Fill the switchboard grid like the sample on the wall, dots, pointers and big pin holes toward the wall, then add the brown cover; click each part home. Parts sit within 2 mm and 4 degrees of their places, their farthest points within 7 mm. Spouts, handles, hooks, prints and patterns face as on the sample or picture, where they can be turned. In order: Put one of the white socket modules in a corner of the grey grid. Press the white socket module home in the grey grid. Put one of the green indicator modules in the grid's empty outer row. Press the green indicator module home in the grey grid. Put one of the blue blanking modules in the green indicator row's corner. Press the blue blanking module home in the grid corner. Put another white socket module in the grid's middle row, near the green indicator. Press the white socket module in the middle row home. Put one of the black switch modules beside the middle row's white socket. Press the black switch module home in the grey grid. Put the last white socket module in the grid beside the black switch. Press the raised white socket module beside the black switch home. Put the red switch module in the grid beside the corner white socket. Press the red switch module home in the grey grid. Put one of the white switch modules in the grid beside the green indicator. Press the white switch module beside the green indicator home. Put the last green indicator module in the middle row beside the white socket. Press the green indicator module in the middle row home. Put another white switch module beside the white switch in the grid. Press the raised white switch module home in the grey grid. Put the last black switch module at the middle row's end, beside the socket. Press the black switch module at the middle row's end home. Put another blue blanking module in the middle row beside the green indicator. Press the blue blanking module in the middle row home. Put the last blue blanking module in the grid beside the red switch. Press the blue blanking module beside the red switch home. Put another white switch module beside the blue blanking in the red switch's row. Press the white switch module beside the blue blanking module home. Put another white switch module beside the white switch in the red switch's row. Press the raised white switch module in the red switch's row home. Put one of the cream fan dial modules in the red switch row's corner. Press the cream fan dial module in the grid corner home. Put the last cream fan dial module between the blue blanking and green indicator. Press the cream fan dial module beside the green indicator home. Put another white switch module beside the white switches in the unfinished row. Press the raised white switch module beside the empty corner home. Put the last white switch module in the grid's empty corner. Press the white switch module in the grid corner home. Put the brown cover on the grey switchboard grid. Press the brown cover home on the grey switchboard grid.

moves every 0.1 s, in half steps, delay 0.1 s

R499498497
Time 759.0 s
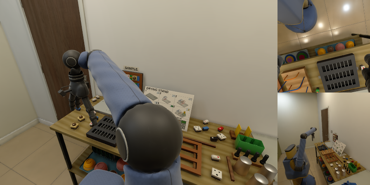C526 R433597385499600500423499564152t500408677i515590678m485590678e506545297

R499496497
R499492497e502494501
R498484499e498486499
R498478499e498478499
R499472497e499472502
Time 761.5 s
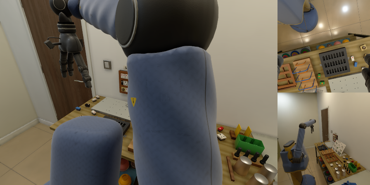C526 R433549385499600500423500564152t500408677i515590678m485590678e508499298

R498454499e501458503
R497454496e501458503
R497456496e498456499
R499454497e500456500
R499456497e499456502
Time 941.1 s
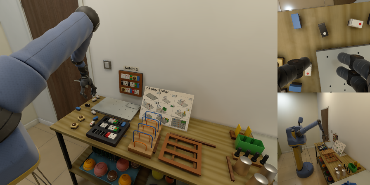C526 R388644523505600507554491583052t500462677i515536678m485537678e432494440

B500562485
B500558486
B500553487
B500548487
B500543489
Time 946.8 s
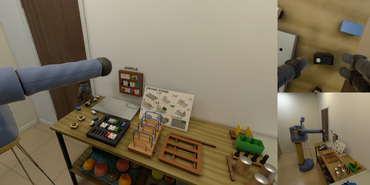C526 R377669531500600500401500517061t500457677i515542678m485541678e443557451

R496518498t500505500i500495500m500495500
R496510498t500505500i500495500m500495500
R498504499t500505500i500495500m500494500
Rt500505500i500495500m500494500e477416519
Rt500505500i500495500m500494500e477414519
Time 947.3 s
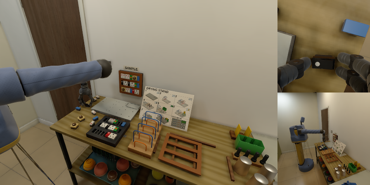C526 R377673531499600500401500516048t500464677i515535678m485534678e443560451

Rt500505500i500495500m500494500e477414519
Rt500501500i500495500m500499500e477414519
Ri500495500e477414519
Rt500502499i500499500m500497499
Rt500505499m500495499
Rt500509498i500498499m500493498
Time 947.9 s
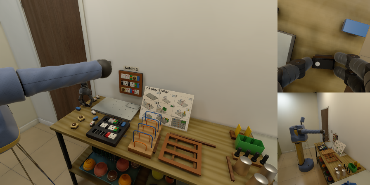C526 R377673531500600500401500516042t500466677i515530678m485531679e443560451

Rt500516496i500491497m500488497
Rt500519494i500487496m500485496
Rt500515495i500489497m500487496
Rm500486496
hold
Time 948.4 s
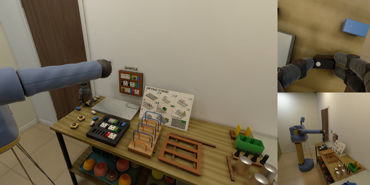C526 R377673531500600500401500516038t500469676i515530678m485530678e443560451

hold
R505462489500494500500
R515428474500488500500
R531422453501476498500t500516495i500489497
R541444433500466500500t500518495i500487497m500484496
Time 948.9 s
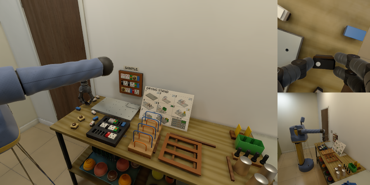C526 R379664528500600500401500510038t500469676i515530678m485530678e446555449

R549462422498460499500t500520494i500486496m500482495e533358456
R553474419497458501500t500521493i500485496e523326455
R556476412497456501500e531360444
R559478407499456502500t500520493
R557486410499458502500
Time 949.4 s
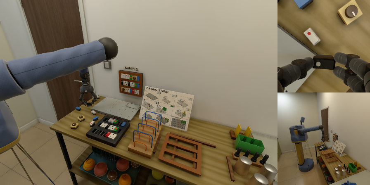C526 R394656505500600501404500471038t500469676i515529678m485530678e460526432

R557490415499458502500
R553492417497458501500e552492425
R551490418498460499500e551498423
R551492418498460499500e547494421
R552494416500460500500
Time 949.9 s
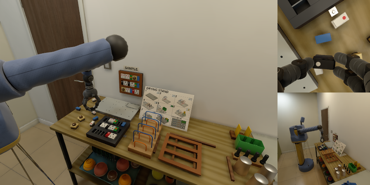C526 R407654486500600500419500441038t500469676i515529678m485530678e471523415

R552496416500460500500
R553498415500460500500
R553502417498460499500e539494410
R550510420498460499500e530496419
R539524437498462499500
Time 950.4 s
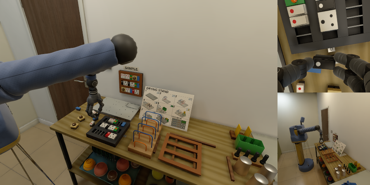C526 R422655464500600501446501416038t500469676i515529678m485530678e482521392

R527536455500468500500
R514526478500482500500
R503510490498494499500
hold
Rt500515495i500489497m500486496
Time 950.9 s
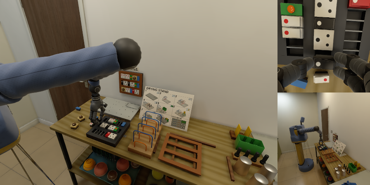C526 R427661455500600500462500407038t500469676i515529678m485530678e486523382

Rt500514496
hold
R502500501500498500500
R508502502500496500500
R508506502498496499500
